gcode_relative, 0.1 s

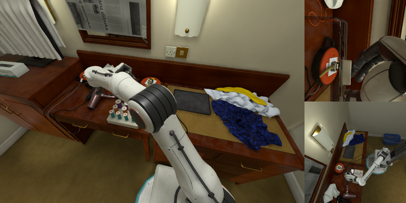R 630 453 231, 39 -67 -63, 88 48 3, 28, tips 21 41 177, 34 91 178, 9 91 178, -14 57 94, -30 55 84. Base. Head 13 48. Camera 18 176 747, 65 15 -74, 22 -98 0

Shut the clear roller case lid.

G91 G1 X-2.8 Y0.4 Z1.0 A0.1 B-0.5 C0.0 S28.2
